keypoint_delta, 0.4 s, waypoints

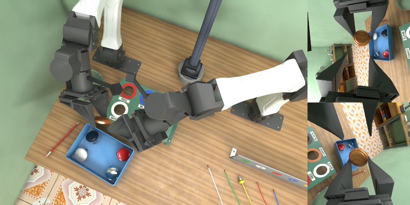R -154 703 168, 3 67 -74, -47 -65 -60, 45. L -96 679 144, -76 54 -36, 45 84 30, 63. Camera 950, 0 95 30, 100 0 0

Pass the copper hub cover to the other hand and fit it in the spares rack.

R500500500498497497502503503 L476502524504501494509502484
